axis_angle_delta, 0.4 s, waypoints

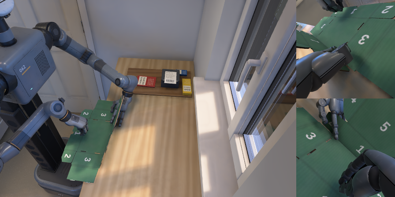R 294 -54 874, -10 -3 -99, 97 21 -10, 0, tips 17 43 123, 24 54 124, 6 51 125, -13 52 121. L 459 155 814, 2 7 -100, 21 97 8, 45, tips 60 -91 67, 34 -148 90, 6 -157 97, -22 -146 96. Base. Camera 818 -641 1896, -16 65 -74, 97 24 0

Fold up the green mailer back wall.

right position: 0.9 -0.3 -0.1; rotation: 0.24 -0.97 -0.01 2.3; gripper: 0.0; thumb: 0.0 0.3 -0.1; index: 0.0 -0.3 -0.1; middle: 0.0 -0.1 -0.1; ring: 0.0 0.0 0.0
left position: 0.0 0.2 -0.2; rotation: 1.00 -0.03 0.06 1.0; gripper: 4.2; thumb: 0.0 0.0 0.0; index: 0.0 -0.1 -0.2; middle: 0.0 0.7 0.8; ring: 0.0 -0.2 -0.4
